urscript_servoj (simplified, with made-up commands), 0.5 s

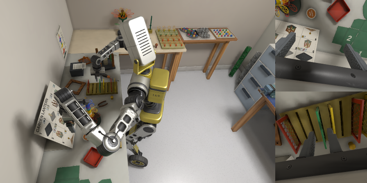R joints 86 38 -93 106 86 -85 -42, 423 -133 908, 0 0 -100, -95 -33 0, 28. L joints 144 78 -113 106 -71 115 -130, 335 396 1139, 0 0 -100, -33 94 0, 110. Torso joints 405. Base. Camera -47 785 1925, 9 -65 -76, -98 -20 5
right: servoj([1.4992, 0.6709, -1.6224, 1.8431, 1.4933, -1.4902, -0.7265])
right: rq_move(191)
left: servoj([2.5104, 1.3650, -1.9716, 1.8565, -1.2340, 2.0108, -2.2723])
left: rq_move(0)
set_torso([0.405])
set_base([0.000, 0.000, 0.0000])

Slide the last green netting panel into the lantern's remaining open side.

right: servoj([1.4541, 0.6648, -1.6429, 1.8281, 1.4469, -1.4519, -0.7285])
set_base([0.000, 0.000, -0.0004])
